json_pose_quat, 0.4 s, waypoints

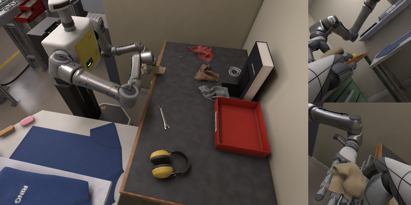R 470 171 910, 0 -1 -100, 0 100 -1, 36, tips 15 28 133, 25 79 135, 7 80 135, -11 79 131. L 399 189 820, 15 -62 -77, -19 75 -64, 39, tips 31 -105 101, 29 -155 105, 5 -166 110, -19 -156 105. Base. Camera 727 -835 1820, -14 61 -78, 98 21 -1
{"right": {"position": [0.470, 0.171, 0.910], "rotation": [0.002, -0.002, -1.000, 0.004], "gripper": 0.036, "thumb": [0.015, 0.028, 0.133], "index": [0.025, 0.079, 0.135], "middle": [0.007, 0.080, 0.135], "ring": [-0.011, 0.079, 0.131]}, "left": {"position": [0.399, 0.189, 0.820], "rotation": [0.039, -0.113, 0.933, -0.338], "gripper": 0.039, "thumb": [0.031, -0.105, 0.101], "index": [0.029, -0.155, 0.105], "middle": [0.005, -0.166, 0.110], "ring": [-0.019, -0.156, 0.105]}, "base": [0.000, 0.000, 0.000]}

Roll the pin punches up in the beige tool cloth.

{"right": {"position": [0.469, 0.171, 0.902], "rotation": [0.002, -0.001, -1.000, 0.004], "gripper": 0.032, "thumb": [0.014, 0.030, 0.133], "index": [0.025, 0.075, 0.135], "middle": [0.007, 0.077, 0.135], "ring": [-0.011, 0.075, 0.131]}, "left": {"position": [0.399, 0.190, 0.821], "rotation": [0.041, -0.113, 0.933, -0.339], "thumb": [0.031, -0.104, 0.101], "index": [0.029, -0.155, 0.104], "ring": [-0.019, -0.158, 0.103]}}
